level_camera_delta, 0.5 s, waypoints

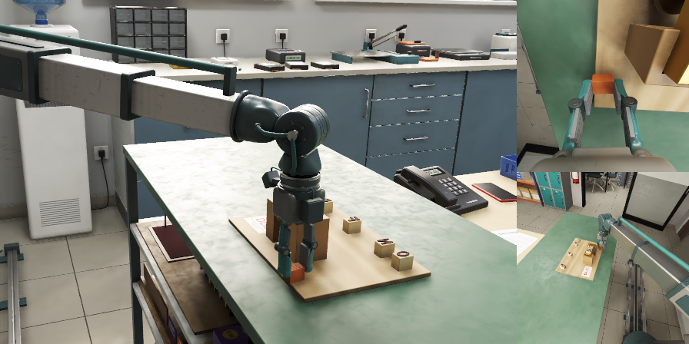R 74 431 825, 0 100 0, 87 0 50, 29. Base. Camera 469, 1 31 95, 100 -3 0

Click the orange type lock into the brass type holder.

R508405527501505500487
